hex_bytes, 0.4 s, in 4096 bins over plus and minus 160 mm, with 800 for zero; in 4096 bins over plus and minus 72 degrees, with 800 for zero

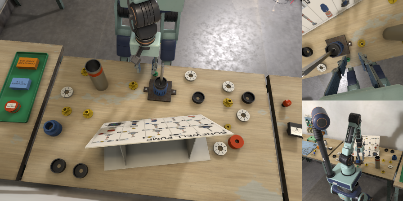R -13 675 434, 0 100 1, -99 0 10, 45. Base. Camera 784, 1 92 40, 100 -1 0

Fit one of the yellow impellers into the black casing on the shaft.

939A8196B800800800AB9800800800
